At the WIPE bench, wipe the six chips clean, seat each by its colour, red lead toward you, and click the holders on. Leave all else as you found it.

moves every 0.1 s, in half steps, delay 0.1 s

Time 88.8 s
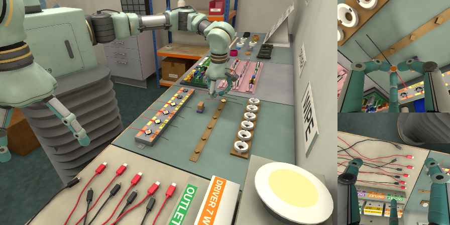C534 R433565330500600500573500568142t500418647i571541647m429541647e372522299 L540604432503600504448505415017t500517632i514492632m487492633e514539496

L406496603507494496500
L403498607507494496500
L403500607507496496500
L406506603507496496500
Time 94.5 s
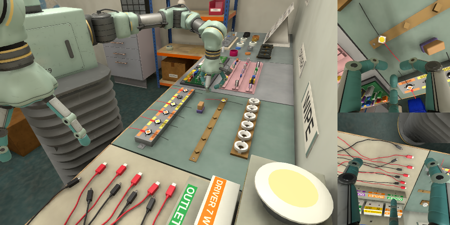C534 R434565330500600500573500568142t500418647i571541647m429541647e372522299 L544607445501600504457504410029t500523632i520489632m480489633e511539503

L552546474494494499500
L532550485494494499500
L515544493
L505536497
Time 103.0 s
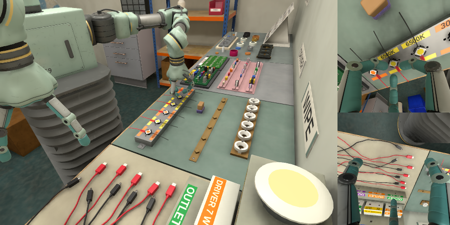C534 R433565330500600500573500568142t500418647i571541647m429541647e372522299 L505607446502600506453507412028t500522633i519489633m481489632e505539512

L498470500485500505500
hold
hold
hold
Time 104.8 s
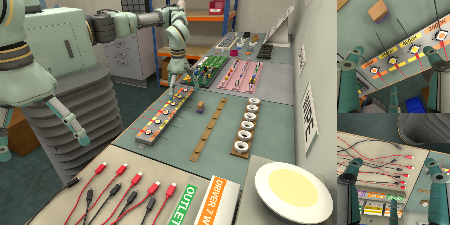C534 R433565330500600500573500568142t500418647i571541647m429541647e372522299 L506604444500600500453500412130t500571647i564463647m436463647e505539513

L553496398500506500500t500496499i491505499m509505499
L564496382500508498500t500497500i491505500m509505500
L569496374500510498500t500496500i490506500m510506500
L570496370500510498500t500494500i489506500m511506500
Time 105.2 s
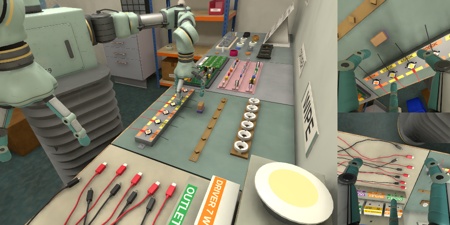C534 R434565330500600500573500568142t500418647i571541647m429541647e372522299 L514604429500600500450500413109t500564647i553469647m447469647e514538496

L569496368500510500500t500493500i490506500m510506500
L569496368500510498500t500492500i490506500m510506500
L569496368500510498500t500492500i490506500m511506500
L569496368500510498500t500492500i490506500m510506500
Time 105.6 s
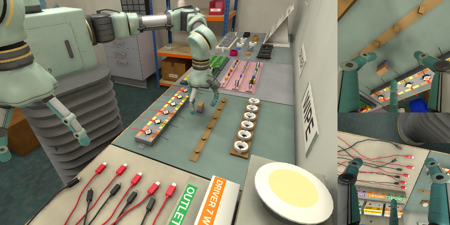C534 R434565330500600500573500568142t500418647i571541647m429541647e372522299 L526604409500600500446500416085t500556647i542476647m459476647e520538476

L571496368500510498500t500492500i490506500m510506500
L569498368500510498500t500490500i495503500m504502500
L569498368498510498500t500488500i495503500m504502500
L568500371498510498500t500488500i496502500m504502500
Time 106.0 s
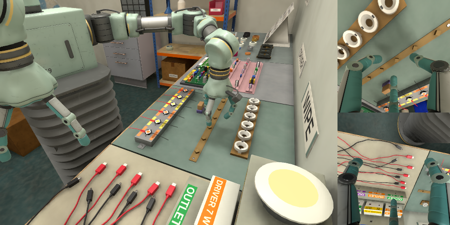C534 R433565330500600500573500568142t500418647i571541647m429541647e372521299 L537604388500600501441500419063t500545647i532481647m468482647e521537453

L564506380498510498500t500498500i495503499m504503499
L557514395500508498500t500489497i482510494m518510494
L541524424500506498500t500498500i498501500m501501500
L527528453t500487497i488507496m512507496
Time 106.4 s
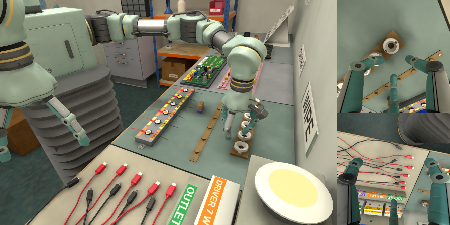C534 R433565329500600500573500568142t500418647i571541647m429541647e372521299 L547605369499600500437500422041t500534646i522487644m478487644e516539431

L511522477t500500502i508495503m492495503
L505512493t500501501i507496502m494496502
hold
hold
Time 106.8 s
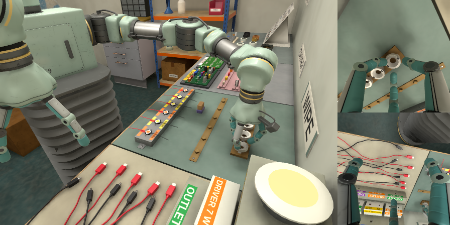C534 R433565330500600500573500568142t500418647i571541647m429541647e372521299 L550609365500600500436500423045t500532647i526485646m474485646e514541426

hold
hold
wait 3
L495496505
hold
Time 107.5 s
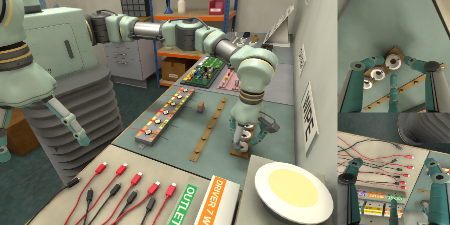C534 R433565330500600500573500568142t500418647i571541647m429541647e372522299 L550609365500600500436500423049t500533647i528484647m472483647e514541426

hold
hold
hold
L498506502
L498514502
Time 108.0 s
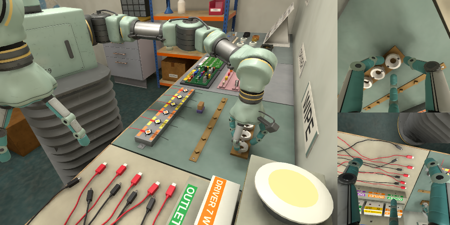C534 R433565330500600500573500568142t500418647i571541647m429541647e372522299 L550609365500600500437500423049t500533647i528484647m472483647e514541426

L497522503
L496522501
L497516503
hold
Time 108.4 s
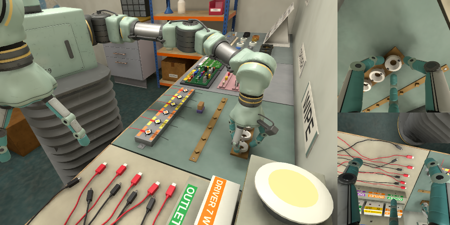C534 R433565330500600500573500568142t500418647i571541647m429541647e372522299 L550612365500600500436500423049t500533647i528484647m472483647e514543426

L497502503
hold
hold
hold
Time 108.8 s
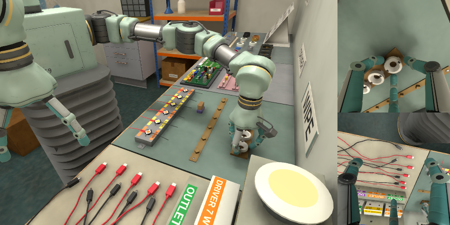C534 R433565330500600500573500568142t500418647i571541647m429541647e372522299 L550614365500600500436500423049t500533647i528484647m472483647e514544426

Lt500495500i495503500m504503500
hold
Lt500495500m504503500
Lt500495500i495503500m505503500
Lt500495500i495503500m505502500
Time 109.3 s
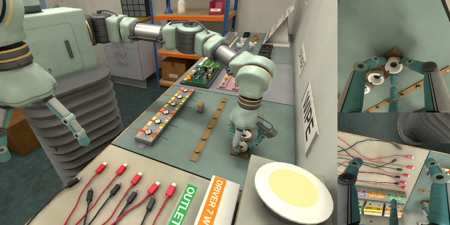C534 R433565330500600500573500568142t500418647i571541647m429541647e372522299 L550614365500600500436500423039t500528647i524486647m476486647e514544426

Lt500499500i499500500m505502500
Lt500494497i491505496m508505496
Lt500482492i477514487m522513488
Lt500473486i466520477m532519478
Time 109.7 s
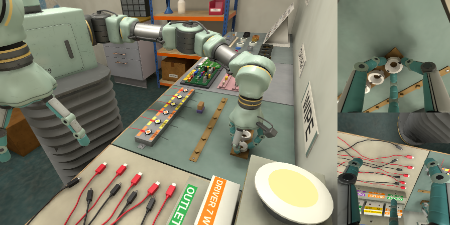C534 R433565330500600500573500568142t500418647i571541647m429541647e372522299 L550613365500600500436500423036t500527646i523487647m478487647e514544426

Lt500478490i472516483m526515484
L496490501i473515484
L497476503
L497456503i473516484m525515485
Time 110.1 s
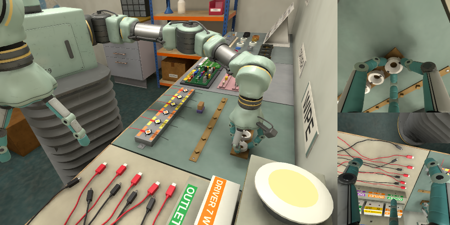C534 R433565330500600500573500568142t500418647i571541647m429541647e372522299 L550613365500600500436500423034t500525646i522487646m479488646e514543426

L493438504
L479436507
L458448513
L427468522
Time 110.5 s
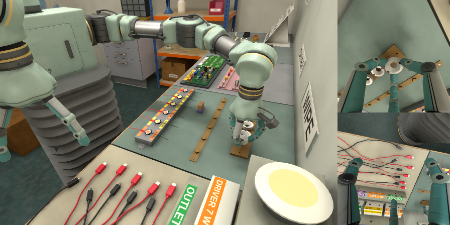C534 R433565330500600500573500568142t500418647i571541647m429541647e372521299 L548604366500600500436500423034t500525646i522487646m479488646e515538429

L396482531
L373492536
L358494541
L350496543t500476488i470518481m529516482
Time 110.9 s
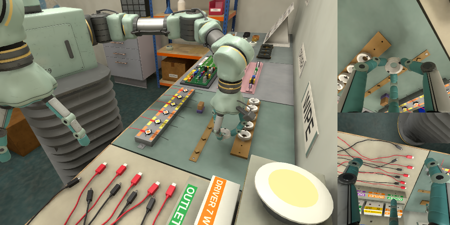C534 R433565330500600500573500568142t500418647i571541647m429541647e372522299 L531603370501600500437500423034t500525646i522487646m479488646e519536440

L346496544t500473486i467520477m532518478
L346496544t500471484i464521474m535520475
L346498544
L346498544
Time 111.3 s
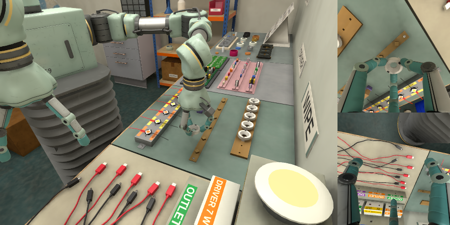C534 R433565330500600500573500568142t500418647i571541647m429541647e372522299 L507602377501600500436500423034t500525645i522487646m479488646e520537446

L346498544
L352500543t500474487i467520477m532518478
L363502538t500475488i468520479m531518480
L384508533t500474487i467520477m532518478
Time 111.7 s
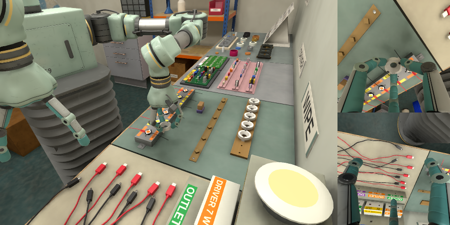C534 R433565330500600500573500568142t500418647i571541647m429541647e372522299 L484603383501600500436500423034t500525645i522487646m479488646e520539444

L415514525t500480491i473517484m526515485
L445516518i474517484
hold
hold
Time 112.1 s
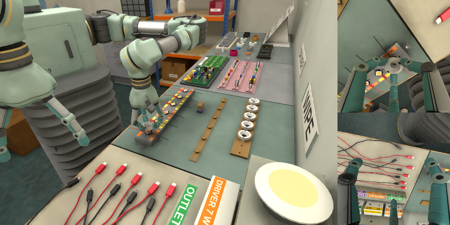C534 R433565329500600500573500568142t500418647i571541647m429541647e372522299 L474605386500600500437500423034t500525646i522487646m479488646e519541440

hold
hold
L498498500
hold
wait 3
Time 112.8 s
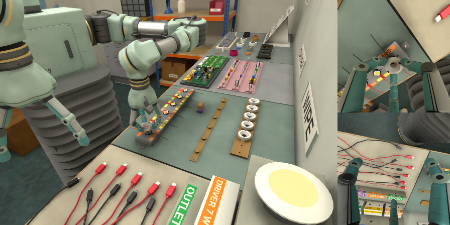C534 R433565330500600500573500568142t500418647i571541647m429541647e372522299 L473605386500600500436500423034t500525646i522487646m479488646e519542439

L500498500
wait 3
L500502502501500504500
L500506502503502505500
L502510502504502507500
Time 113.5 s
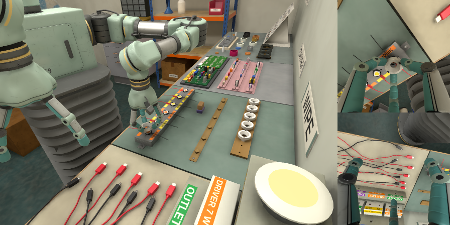C534 R433565329500600500573500568142t500418647i571541647m429541647e372522299 L473606386499600500436500423034t500525646i522487646m479488646e519542440

L502512502504502507500
L502516502
L500518502
L498522502
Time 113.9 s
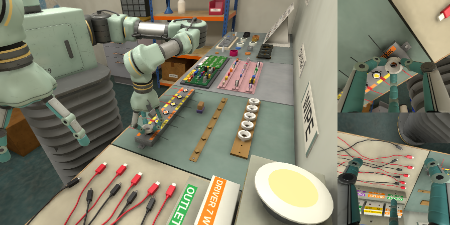C534 R433565329500600500573500568142t500418647i571541647m429541647e372522299 L474608386496600502436499423034t500525646i522487646m479488646e519544441

L498526502
L498530502t500477489i470518481m528517482
L498530502t500474487i467519477m531519478
L498528502t500471484i464521474m535520475
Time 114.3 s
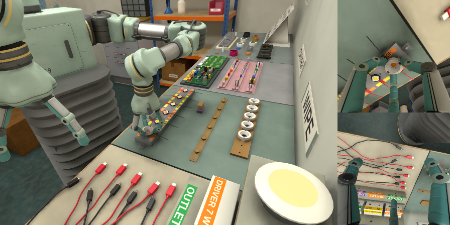C534 R433565330500600500573500568142t500418647i571541647m429541647e372522299 L474610386496600502436499423034t500525645i522487646m479488645e519546441

hold
Li465521476
Lt500472485
hold
hold
